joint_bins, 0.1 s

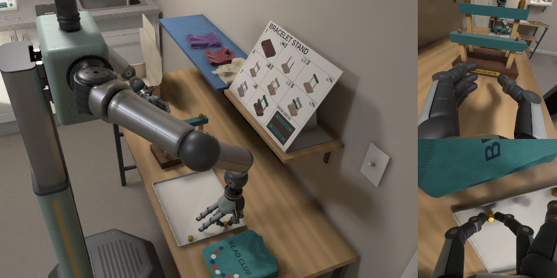R joints 83 61 -123 97 -51 -4 -45, 432 -392 33, -3 6 -100, -98 19 4, 12, tips 0 -10 144, 23 102 130, 0 20 146, -23 102 130. L joints 15 69 -65 92 -13 49 117, 386 231 90, 20 -94 -26, -98 -21 0, 36, tips 0 28 144, 23 -26 147, 0 -26 146, -23 -26 146. Torso joints 848. Base. Camera -21 -1181 1113, 33 72 -61, 92 -39 3

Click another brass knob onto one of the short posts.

130 129 129 130 126 128 129 0 128 128 128 128 128 128 128 128 128 128 128 128 128 128 128 128 128 128 128 73 128 128 128 128 128 128 128 128 128 128 128 128 128 128 128 128
